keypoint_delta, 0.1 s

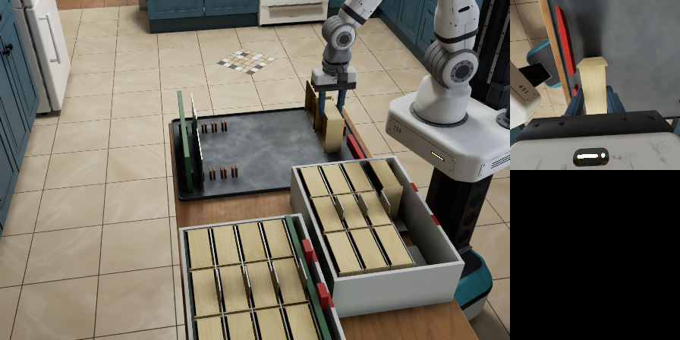R 205 766 1246, -1 100 0, -99 -1 -17, 39. Base. Camera 876, 0 62 79, 100 0 0

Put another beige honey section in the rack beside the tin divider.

R500495500494499499506499501 B500500500
